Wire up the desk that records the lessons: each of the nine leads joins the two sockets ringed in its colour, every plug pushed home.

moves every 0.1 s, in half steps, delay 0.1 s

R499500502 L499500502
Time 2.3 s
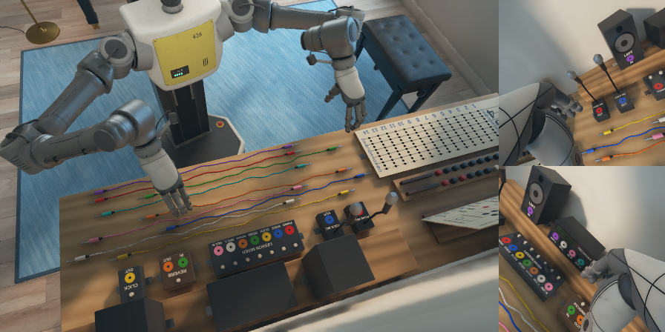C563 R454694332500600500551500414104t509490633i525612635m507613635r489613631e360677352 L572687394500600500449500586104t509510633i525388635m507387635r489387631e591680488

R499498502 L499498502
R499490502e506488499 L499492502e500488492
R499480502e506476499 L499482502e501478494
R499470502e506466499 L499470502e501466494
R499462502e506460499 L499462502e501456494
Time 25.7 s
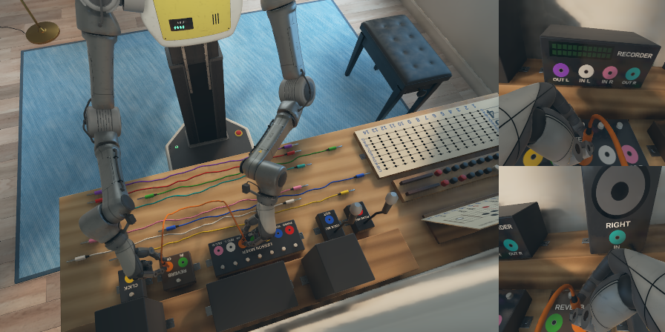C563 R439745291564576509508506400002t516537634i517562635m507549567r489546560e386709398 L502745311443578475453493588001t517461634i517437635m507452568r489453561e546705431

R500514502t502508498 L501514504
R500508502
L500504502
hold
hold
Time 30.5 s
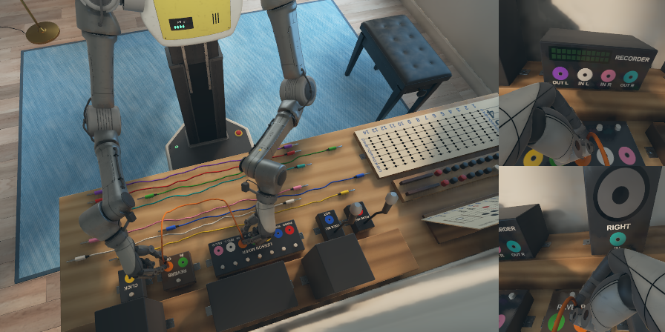C563 R439743292564576509508506400000t516537634i517561636m506547580r489543571e385709399 L502743311443578475452493588000t517460635i518441637m507453580r489457571e547705431

Rt500507498i501494498m500500497r500500497 Lt502480493i503520492
R500506502t501507498m500500497r500501498 L500506502t502481493m500500496r500500497
R500514502t501507498r500501498 L500514502t502481493m500500497r500500497
R500522502t501507498 L500522502t502481493m500500497r500500497
R502528501t501507498 L500530502t502481493m500500497r500500497
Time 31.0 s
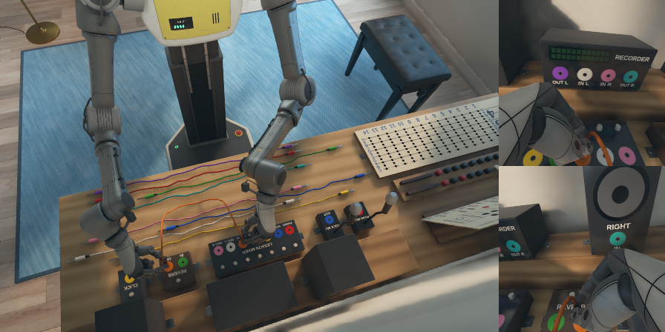C563 R439743292564576509508505400000t517538634i518560635m507547574r489544567e385709399 L502743311443578475453493588000t517459635i517442636m507453575r489457567e546705431

R502534501t501507498 L500538502t502481493m500500497r500499497
R502536501t500506498 L500542502t502481493m500500497r500499497
R501538504 L498538500t502481493m500500497r500499497
R501538506 L499538502t502481493m500499497r500499498
R503534503 L499542502t502481493
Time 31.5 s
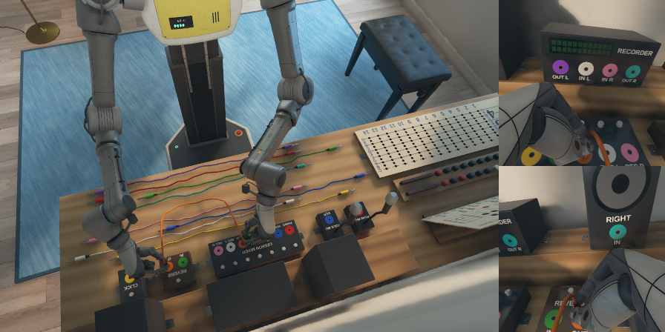C563 R439748292564576509508505400000t517539633i518562635m507547574r489544566e386709399 L502746311442577474453494588000t517459635i518442636m507453570r489455562e545705431

R503534503t500504499i501491497 L499546502t502481493m500499498r500498499
R503532503 L499546502t502481493
Rt500507499i501488497 Lt502481494i503518493
Rt501508498r500500499 Lt502479493
Rt501510497i502487496m500501499r500501498 L497538505t503479493i502518492
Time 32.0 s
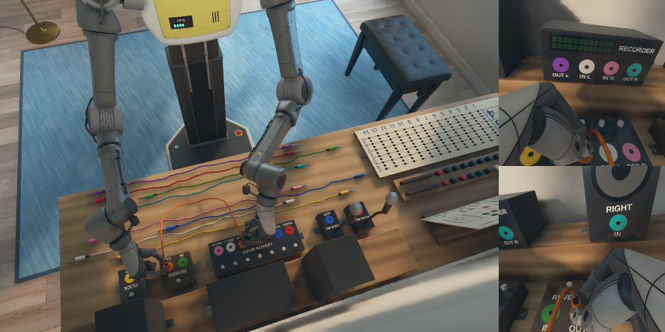C563 R439751292564576509507505400001t517538634i517563636m507547574r489544566e387709398 L502748311442577474453494588000t517460635i519443636m507452568r489453560e544705431

Rt501508497i502489496 L497536503t502480493
R502496501t500503499i501495498m500500499r500500501 L499520502503500497500t501487496i498514494m500500503r500501502
R502480501t500499500i499500500m500499501 L500504502t499501499i494502498m500502507r500501505
R502474501i499500500 L500496500t498511500i494491499m500501508r500504508
R503474503t500499500 L501492504t498512500i497487499m499500507r500503507
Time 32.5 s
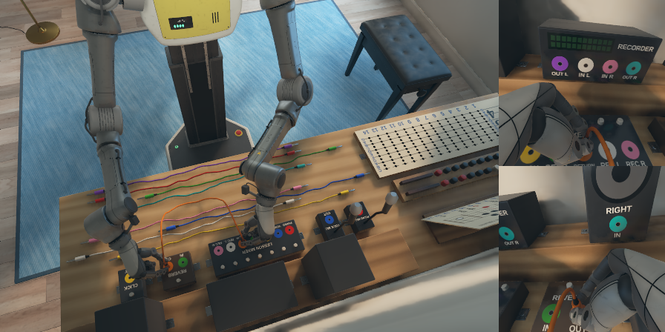C563 R439750292564576509507506400002t516538634i517564636m507547573r489545565e387709399 L501748311442578475453493588000t517459634i521441636m507452571r489454563e545706431

R501484506t500499500i500501500 L501490506t498511500i497485499m499500506r500501506
R499488504t500497500i500504499m500500502r500499501 L501488506t499505500i497493500m500500502
R490476502t499493500i499506499r500499503 L508476506t500501500i499499500m500500502e521488495
R481458498i499507499m500500502r500499504 L516458508501500498500t500499500
R478438503497498515500i499504500m500500502r500500504 L520436514505502486500
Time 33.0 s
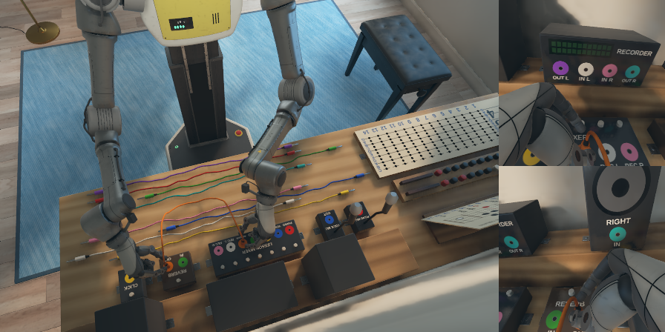C563 R438744292564576509508506400007t516534634i517567635m507547576r489544567e385709399 L502745312443578475452493588015t515472634i516427635m507453579r489456571e547705431

R478424510493496531500i500502500m500500502 L515424521510506473500t500499500m500500501
R476422520492494537500m499500502 L510424531512506464500
R468430528493494539500m499500502 L508430539514506464500
R455448534493494539500m500500502 L512448549516506463500e532462472
R443466537493494539500 L518468557516508463500e532466480
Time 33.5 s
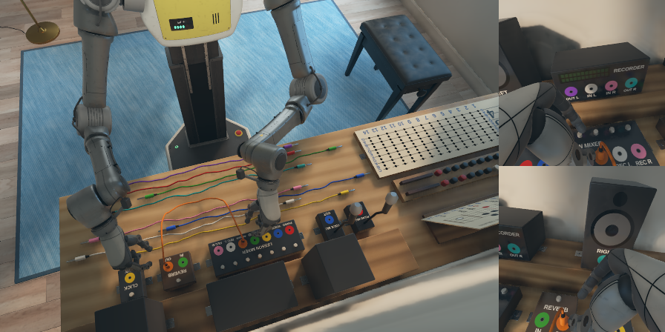C563 R430727295543590507509503400013t515530634i516572635m507547578r489544571e377706398 L507727318462591483454497589013t515470634i517428635m507453580r489456571e555698427

R437484536493494539500 L523484562515508461500e528474489
R432496535493494539500 L528496563516506463500e523478494
R430502534493494539500 L531502560516506463500e523480494
R427502528493494539500 L535504557516506463500e521480493
R428506524493494539500 L536508555515506461500e519480493
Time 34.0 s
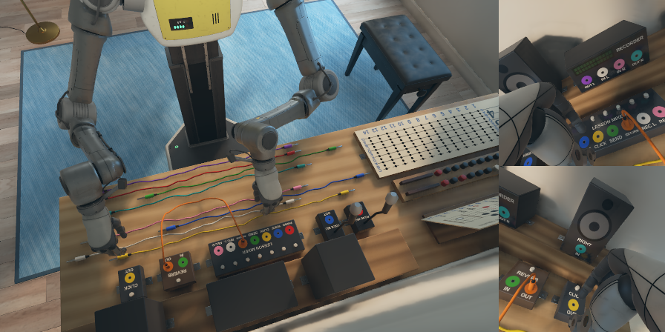C563 R412722303509600501514499401013t515530634i516572635m507546580r489544571e364703402 L514722333493600496458500591013t515470634i517428635m507453580r489456571e563693426

R426512518491494539500 L539512550515506461500
R429522511491494539500 L540522546516506463500
R430530507493496539500 L544532539514506464500
R434538498493496539500 L544540530513506462500
R438546492493496539500 L546546522513504462500
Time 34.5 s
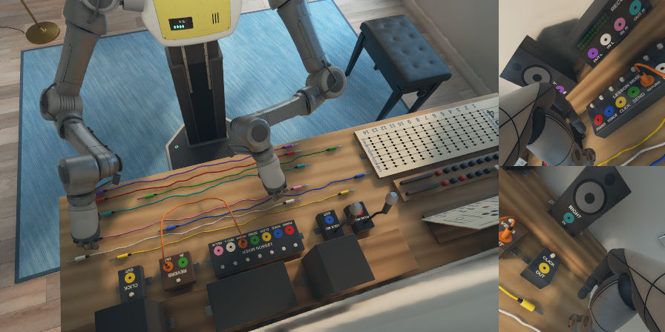C563 R391726307475596493519498402013t515530634i516572635m507546580r489544571e353700407 L525726346526596508464502593013t515470634i517428635m507453580r489456571e567690427

R441552487491494539500 L545552518516504463500
R443556485491494539500 L543558516514506464500e499492488
R447562486491494539500 L541562515514506464500
R452566487491494539500 L540564513514506464500
R456568490491496537500 L534566512512506466500
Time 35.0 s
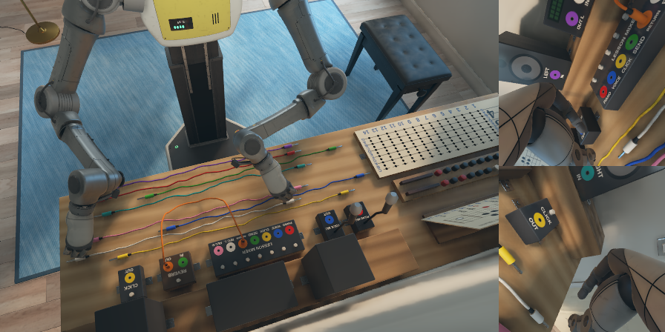C563 R374739303443581485524499403013t515530634i516572635m507546580r489544571e350700410 L538739351557580517469502595013t515470634i517428635m507453580r489456571e567689425

R465568492492496535500 L527568510511504469500
R479558497494496524500 L518560508509504477500
R492544500495498514500 L507544504503502487500
R499526502498498507500 L503526503501502496500e490500494
Le498494492
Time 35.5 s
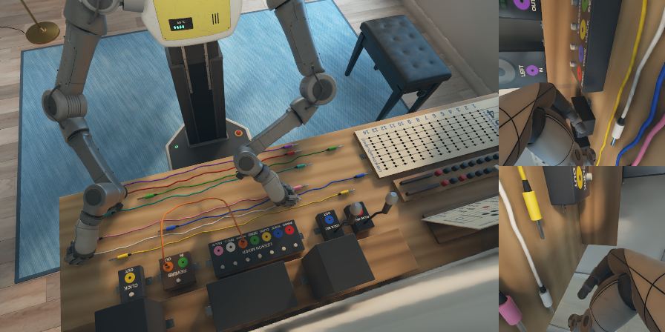C563 R365754300425563479527500404013t515530634i516572635m507546580r489544571e355703410 L545753353576562521472500596013t515470634i517428635m507453580r489456571e560693424

R500500502500500500500
hold
R502502501 L500502502
R502516501500502500500 L498518500t501497500i500503500
R502534501 L498536499
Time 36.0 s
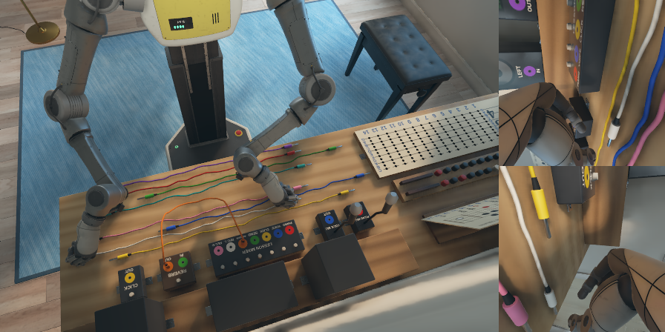C563 R365755300424562478528500404013t515530634i516572635m507546580r489544571e356703410 L545755353576562521473500596013t515470634i517428635m507453580r489456571e560693424

R502544501498502500500 L498546499t500500501i500501500
R502544501 L498544500t500497499i500503499m500500499r500500499
R503536503 L499538502t500500501i499500500m500500501r500501500
R503526503500500500500 L500528502499500502500t500499499i500499500m500500501
L500514502t500494498i500504499m500500499r500500499
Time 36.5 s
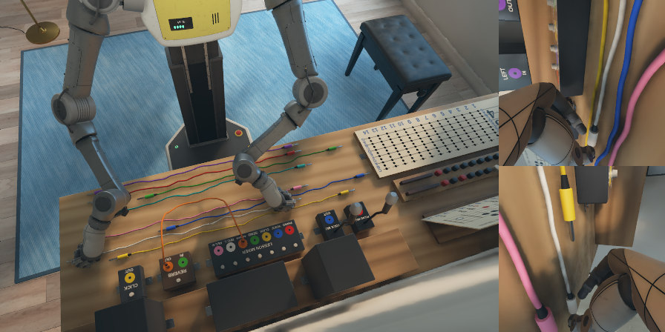C563 R365765300424561479526500404013t515530634i516572635m507546580r489544571e361706409 L544765352576561521473500596008t516467634i517431635m507453580r489457571e554696424

R500504502 L502506501t500499500i500501501m500499500r500499500
L502504501500500500500t500497500i500502500
Lt500493499i501505499m500500498r500500498
R500502502t500504500i500496500 Lt501487496i502512496m500500496r500500497
Lt501487496r500500497
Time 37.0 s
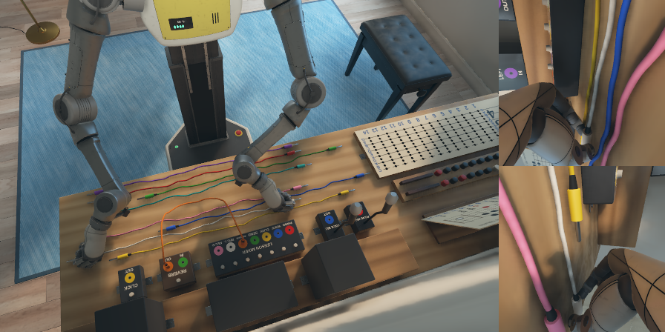C563 R365766300424561479526500404013t515530634i516572635m507546580r489544571e362706409 L544766352576562521473500596004t516464634i517434635m507453580r489456571e553697424

Ri500495500 Lt500488496m500500497r500500497
Rt501504500i501495500 Lt500489497m500500497r500500497
Ri501494500 Lt500489497m500500497r500500497
Ri501493500 Lt500489497m500500497r500499497
Rt501504500i501493499 Lt500489496i501509497m500500497r500499497
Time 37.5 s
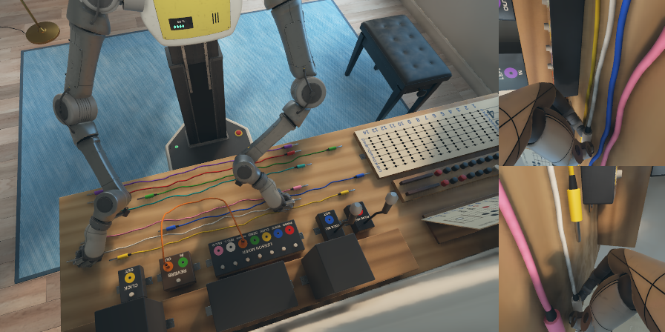C563 R365766300424561479526500404007t516534634i516568636m507547580r489544571e362706409 L544766352576562521473500596001t517461633i517436634m507452574r489456565e553697424

Ri501492499 Lt501489496m500500497r500499497
Rt500503500i501492499 Lt501488496m500500497
Rt500501500i501496499 Lt501488496m500500497r500499498
Rt501507498i502491497m500500499r500500499 Lt501489497m500499498
Rt501512496i502486495m500500496r500500497 Lt501489497i502510497m500499498r500499499
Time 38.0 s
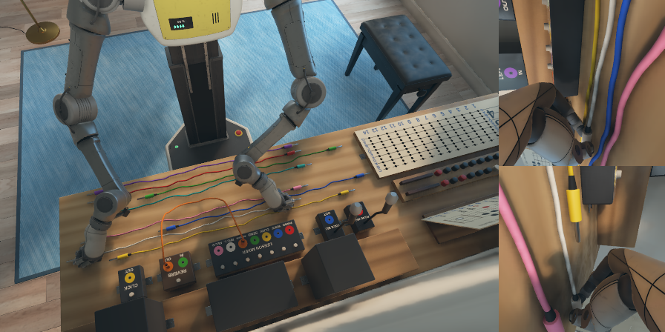C563 R365766300424561479526499404002t516536635i517564637m507547580r489544571e362706409 L544766352576562521473500596001t517461633i517436634m507452569r489455561e553697424

Rt501514495i503484494 Lt501489496
Rt501514495i503483494m500500496r500500497 Lt501488496
Rt501514496m500500497r500500497 Lt500488496
Rt501514496i503484494m500500497r500500497 Lt500488497
Rt501514496m500500497r500500497 Lt500488497
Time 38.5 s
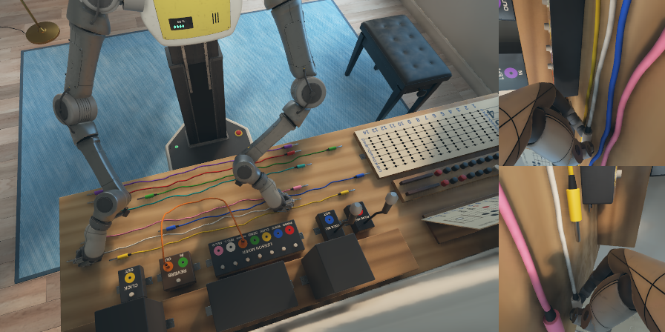C563 R365766300424561479526500404000t517538634i517563636m507547575r489544567e362706409 L544766352576562521473500596001t517461633i517436634m507451567r489454560e553697424

Rt501514495m500500497r500501497 Lt500488496
R501502504t501515495i503482494m500500497r500501497 L501500504t501487495i502512496
R498484511t501517494i503480493m500500497r500501497e482492502 L498484509t501485494i502514495
R497462523t502518494i504480492m500501497e466488512 L493462520t501487496i502513496e529484499
R492436543t501513496i503485495r500501498 L485438541t500493498i500507498
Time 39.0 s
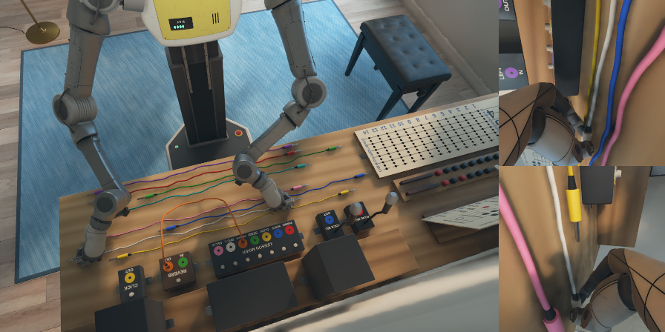C563 R365765301424561479526500404000t517538634i517562636m507547570r489545562e360706410 L544765353575562521473500596000t517460633i518436634m507451567r489454560e554697425

R489424564t501511497i502488496m500501498 L478426563t500491497i501509497
R483430582t501513496i500486495r499501499 L473430583t500489496i501511496
R479446592t502515495i502484494 L469448592t501487496i502513496e520516540
R477470592t502517494i503482493 L471472591t501485495i503515495e484564586
R476490586t502519493i503481492 L474492587t501484494e457592620
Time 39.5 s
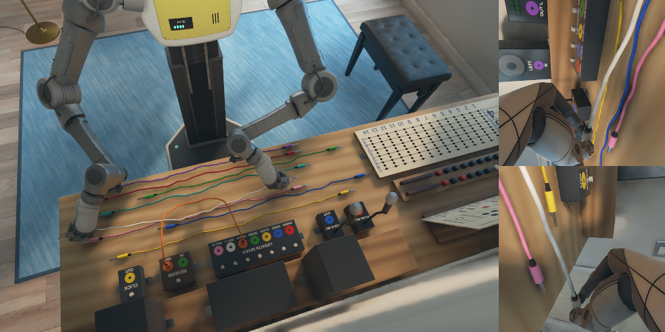C563 R362749318424562479527500404001t516538634i517562636m507548567r489546560e345702424 L538748369575563520474501596001t517460633i517436635m507451567r489454560e563696432

R484494586501502498500t502519493 L474498587501502498500t501484494i503516494e452580617
R507484587503502489500t502519493 L466488582500510498500t501484495i502516494e469550592
R536472580506502482500t502518493 L458476564500520498500t501484495e478532571
R569464555508502473500t502518494e498502519 L456470531500528500500t501484495e481522548
R591462527509502469500t502518494e518514487 L458468498498534500500t501484494e482516529
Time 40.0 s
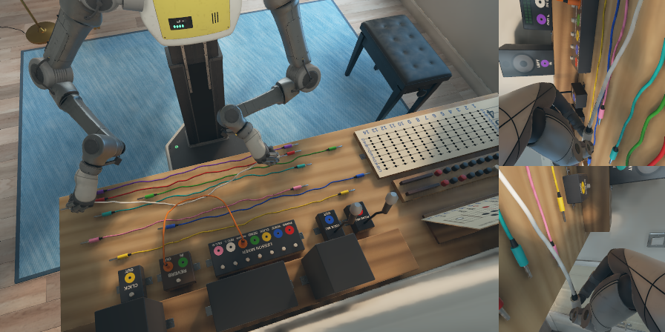C563 R362744340429568480526500404001t517538634i517562636m507548567r488546560e337699442 L529744389576563515481501598000t517460634i518436635m507451567r489454560e555713458

R601464500510500467500t502518494 L464468470498534500500t501484494e483512516
R605468483510500467500t502519493 L471470456498534500500t501484494e488506503
R605468474510502467500 L475472448498534500500t501484494
R603468475508502467500 L476474444497536503500t501484494
R601468475508500467500 L479474439497536503500t501484494
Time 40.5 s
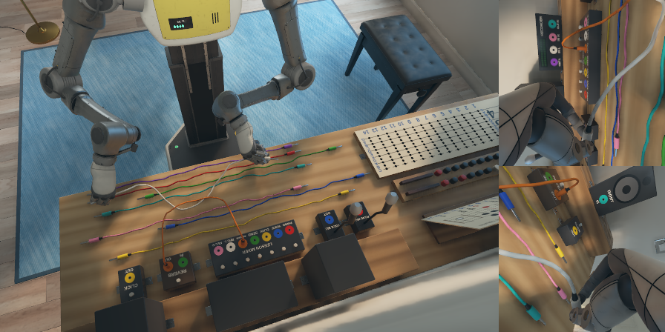C563 R388736340452587487526500403001t516538634i517562636m507548567r488546560e346705434 L519735380577564491511501599000t517460634i518436635m507451567r489454560e552715461

R602468477510500465500 L479474437497536503500t501484494
R601468475510500465500 L481476437497536503500t501484494
R601470473508500465500 L482478432497536503500t501484494
R600476472508500465500 L483478430499536504500t501484494e542458451
R599478468508502465500 L485480430499536504500t501484494e542454451
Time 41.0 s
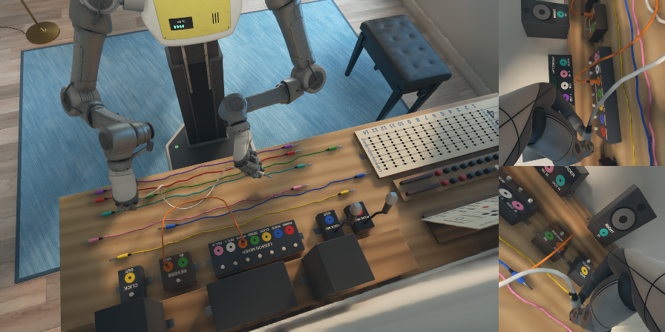C563 R416728334481598495525500403001t516538634i517562636m507548567r488546560e363711420 L513728362568564465542504591000t517460634i518436635m507451567r489454560e560709451

R598480464508502465500 L487482429497536503500t501484494e540454453
R598484464508500465500 L486484427497536503500t501484494
R598486462508500465500 L486486427497536505500t501484494
R598488462508500467500 L488488425497536505500t501484494
R597490460508500467500 L490492424499536504500t501484494
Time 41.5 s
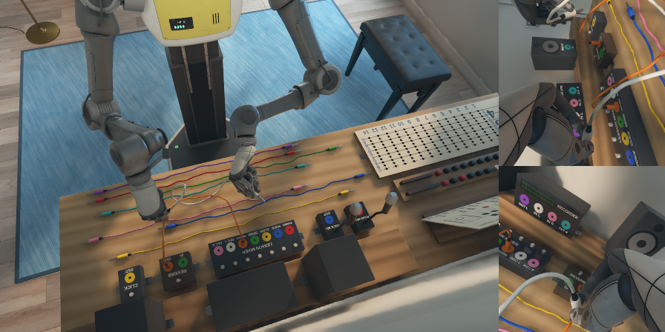C563 R443723324512599504525501403001t516538634i517562636m507548567r488546560e382713408 L508723342553565445568506573000t517460634i518436635m507451567r489454560e568698439

R597494460508502465500 L489494422499536504500t501484494
R597500460508502465500 L489498420499536504500t501484494
R595504458506502466500e558486469 L489500420497536503500t501484494
R596504456506502466500e538478460 L491500420497536503500t501484494
R585516461506502466500e529480466 L492506426499534504500t501484494
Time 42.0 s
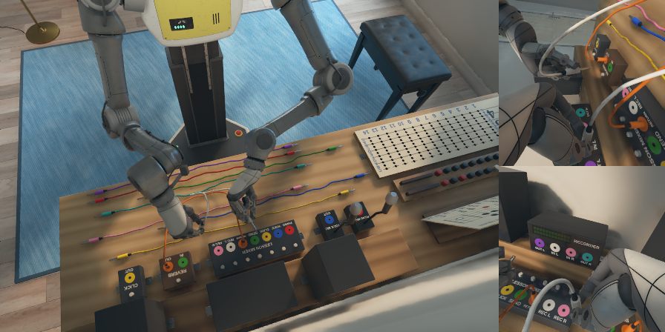C563 R471721313541590512525502403001t516538634i517562636m507548567r488546560e399711400 L504722320531564430588509547000t517460634i518436635m507451567r489454560e572686427

R561544471507502468500e514488482 L495518444499524504500t501484494
R535562483504502474500e496496493 L498528467499514502500t501484494
R511560495e491500498 L499528488500508500500t501484494
R498544500499502496500 L500518498t501489496i502512496
L500510502t500495498i501507498
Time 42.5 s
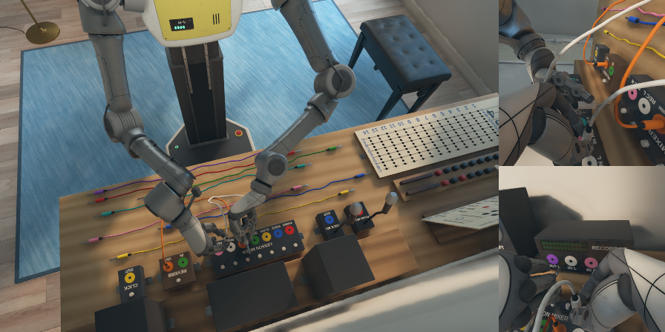C563 R486731306561578517525501403001t516538634i517562636m507548567r488546560e402709396 L502727307516564425595510529000t517460634i518436635m507451567r489454560e570681419

R499508502 L501506504t500494498
Lt500493498i500506498
R499502502500500500500 Lt500493498
hold
hold
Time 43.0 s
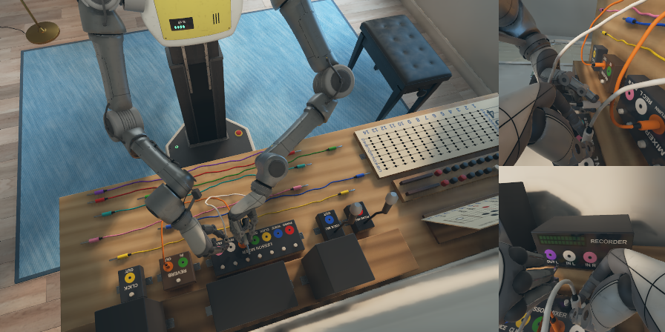C563 R486733306561577516524501403001t516538634i517562636m507548567r488546560e401710397 L502728307516564425595511529001t517461634i517436635m507451567r489454560e569681419

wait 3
R498500500
hold
R499500502
hold
R499502502 L500500500
R505516503500500502500 L501504487502500501500
R509534504501500504500 L506510472
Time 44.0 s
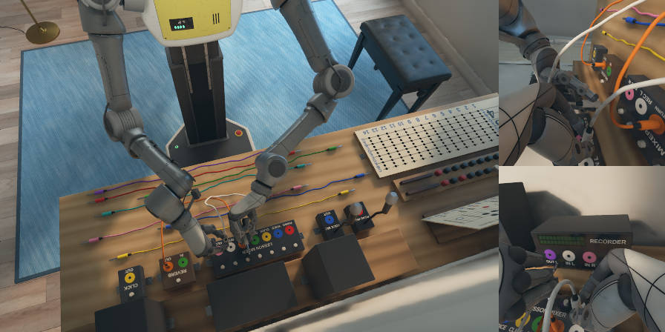C563 R486733306561577516524501403001t516538634i517562636m507548567r488546560e401710397 L502728307516564425595510529001t517461634i517436635m507451567r489454560e569681419

R515546504503498505500e510494489 L507514459505500503500
R515550504503500505500e500490484 L510514454507500502500
R509542504501500504500e499490486 L509506461t500491498i501508498
R501530504 L506502474t501489497i502510497
R499520504 L504500485t500490497i501509497
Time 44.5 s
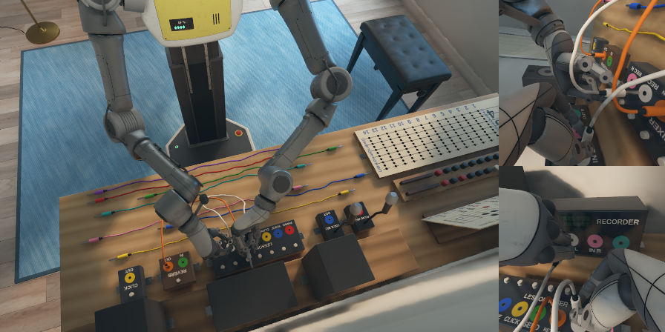C563 R489744307558579518525504403001t516538634i517562636m507548567r488546560e402709396 L504731297515567428595511530001t517461634i517436635m507451567r489454560e564676411

R499518504 L505498488t500494498i501507498
R500512502 L502500493t500494498
Lt500493498i501506498
Lt500493498
Lt500493498
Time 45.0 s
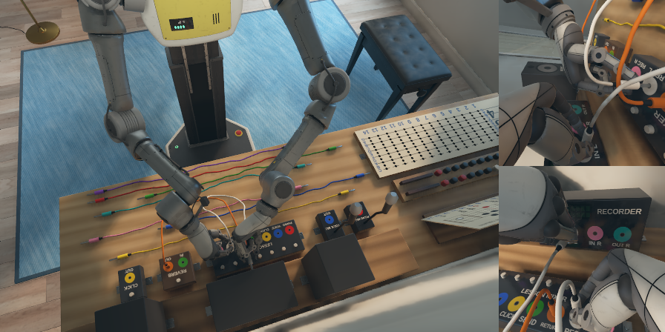C563 R489748307558579518525504403001t516538634i517562636m507548567r488546560e403709396 L505731293515567428595511530001t517461634i517436635m507451567r489454560e563675409

Lt500493498m500500501
L500500502t500493498
R500504502i503482493 L502500500t500493498
R500510502 L502500493t500493498
R499516502 L503500489t500493498
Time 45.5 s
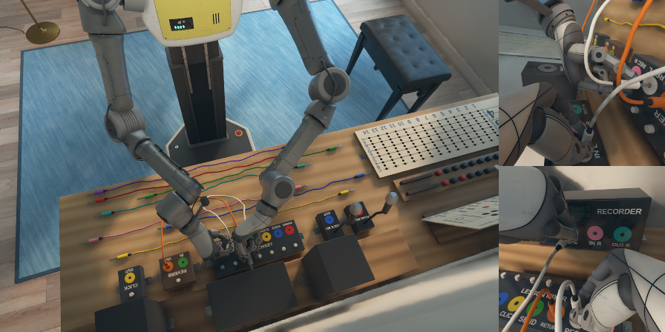C563 R489748307558579518525504403001t516538634i517562636m507548567r488546560e403709396 L505730293515567428595511530001t517461634i517436635m507451568r489454560e563674409

R499518502 L503500487t500493498
R499520502t503518494i503483494 L503502487t500492497i501507498
R500520502 L505502486t500490497i501509498
R500514502 Lt500489496i501510497
R499508502 L501502498t500487496i502512496
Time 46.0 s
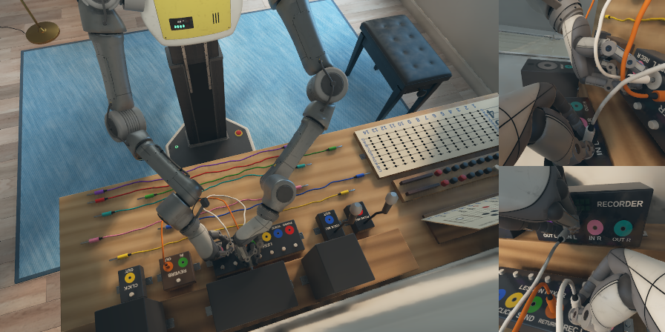C563 R489751307558579518525503403001t517538634i517562636m507548567r488546560e404709396 L506730290515567428595511529001t517461634i517436635m507451568r489454560e560673407

R499506504t502511497i502489497 L500502502t500492498i501507498
Rt500502500i500498500 Lt500499500i500501500
R500506502t500499500i499500500 L500502502t500501500i500499500
Ri500500499 Li500499500
Rt500499499i500500499 Lt500501500i500499500
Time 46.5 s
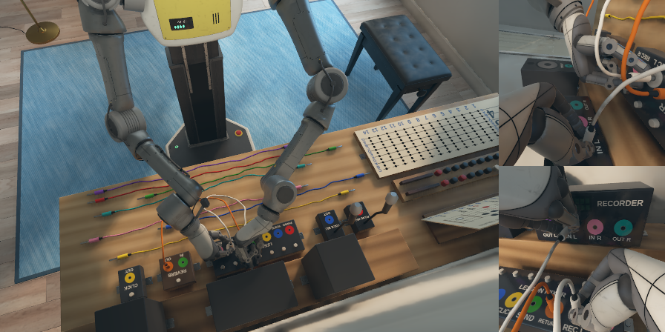C563 R489751307558579518525504403003t516537634i517563637m507548567r488546560e403709396 L506730290515567428595511530002t517462634i517435635m507451568r489454560e560673407

Ri500501500 Li500499500
Rt499497500i499504500 Lt500502500i500498500
Rt499495500i499506499m500501504r500498505
Rt499496500i499504499m500499505r501497507
Rt500499500m499498508r501498508 Lt500502500m500502504r500502505
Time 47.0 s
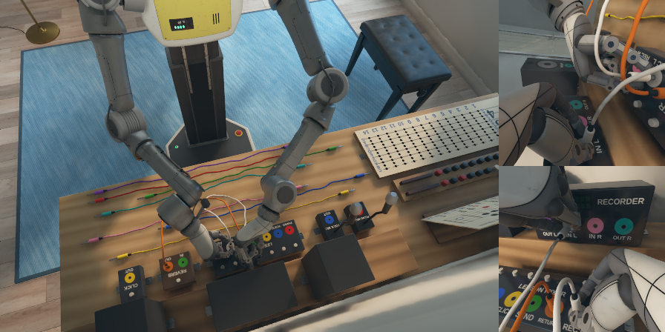C563 R489752307558579518525504403008t516533634i517567636m507549568r488546561e404709396 L506731290515567428595511530005t516464634i517433635m507451568r489454560e560673407

R500494502t500501500m499499504r501499506 L496502509t500502500m500501504r500503507
R501476504i500499500r500500504 L492502525t500502500m499501508r500503507
R501462504m500500502 L489504538m499500505r500501506
R501460504r500500501 L487506540t500501500i499500500
R500470502m500500502r500500501 L489504531m500500502
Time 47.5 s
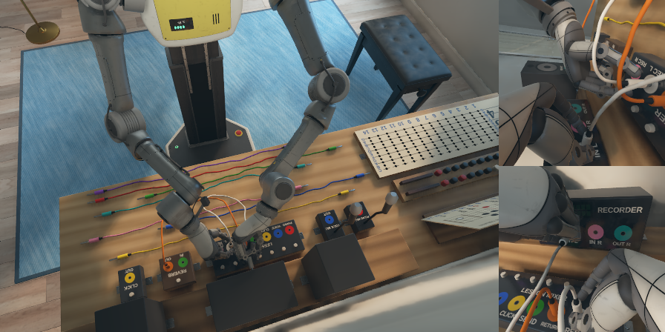C563 R489747307558579518525504403009t516532634i516569635m507547575r489543570e403709396 L505731294515567428595511530007t516466634i517432635m507453576r489457568e563675410

R500484502m500500502 L494504518m500500502r500499501
Rm500500502 Lm500500502
Rm500500502 Lm500500502r500500501
Rt500501500i500498500m500501503 Lt500498500i500502500m500500503
Rt500504500i500496500 Lt501496500i501504500
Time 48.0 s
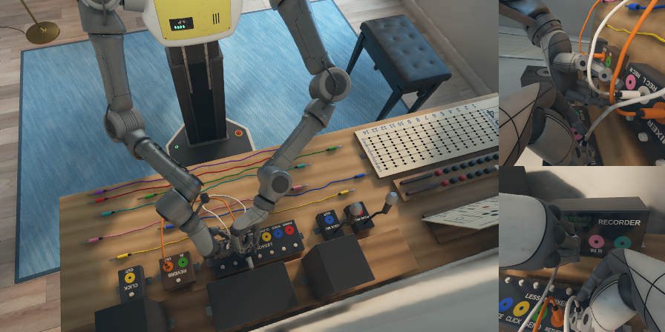C563 R489743307558579518525504403009t516532634i516569635m507546578r489543571e402709396 L503731298515567428595511530008t516467634i516432635m507453578r489456571e564677412

Ri500496500 Li501504500
Rt501503500i501495500 Lt500496500i500504500
Rt501503500i501495500 Lt501497500i500504500
Rt500503500i500495500 Lt500497500i500504500
Rt500503500i500495500 Lt501497500i501505500
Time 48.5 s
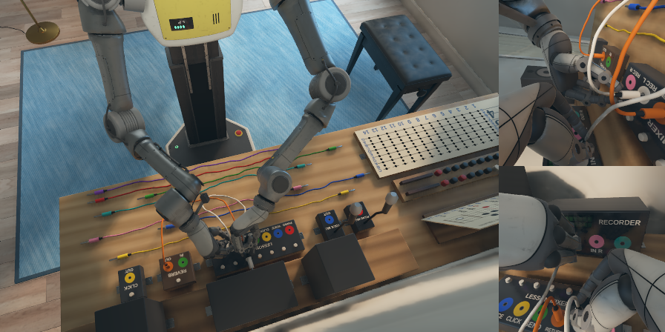C563 R489743307558579518525504403002t516537634i517562636m507547580r489543571e402709396 L503731298515567428595511530000t517462634i517437635m507453580r489457572e564677412

Rt500503500i500495500 Lt501497500i501505500
Rt500503501i500500499 Lt500498499i500503499
Rt501504500i500501499 Lt501491497i501510496m500500498r500500498
Rt501505500 Lt502484495i503516494m500500496r500500497
Rt500505498i501492498m500500499 Lt502482494i503518493r500500497
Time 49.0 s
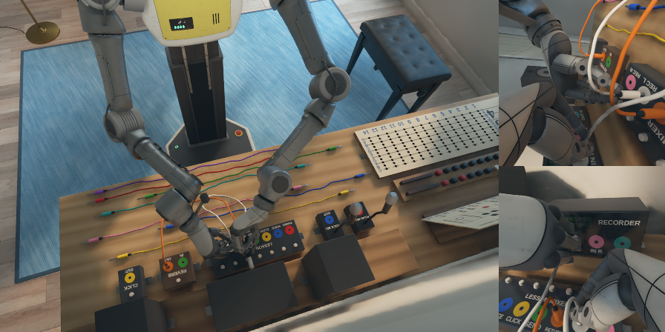C563 R489743307558579518525504403000t517540635i517561636m507547580r489543571e402709396 L503731298515567428595511530000t517460634i517441636m507453580r489457571e564677412

Rt501511496i503485496m500500497r500500497 Lt502482494i503518493m500500497r500500497
Rt502516493i504479493m500500496 Lt502483494m500500497r500500497
R500504502t502517494r500500497 L500500498t501483494m500500497r500500497
R500510502t501517493m500500497r500500497 L502500493t501483494m500500497r500500497
R500518502t501512496i498487495m500500497r500500497 L505500486t501483494m500500497r500499497
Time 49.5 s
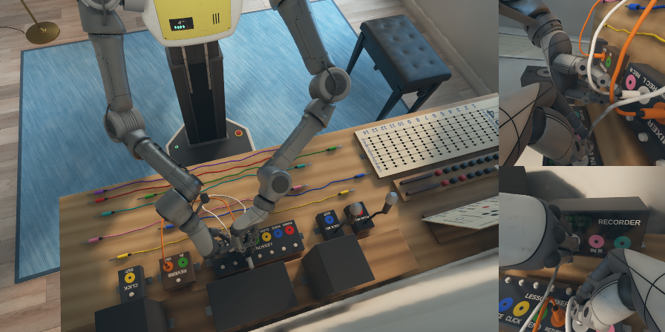C563 R489743307558579518525504403000t517542634i522557636m507547576r489543568e403709396 L503731298515567428595511529000t517459634i517441636m507453574r489457566e564677412

R498526500t501513495i497486494m500500497r500500497 L507502480t501483494m500500497r500499497
R498532500t501515495i499484493m500500497r500501497 L510502473t501483494m500500497r500499497
R498538500t501517494i502482493m500500497r500501497 L511502469t501483494m500500497r500499498
R496542501t501516494i503483493m500500497r500501497 L509502471t501483494m500499498
R492542502t502516495m500500497 L509502471t501483494m500499498r500498499
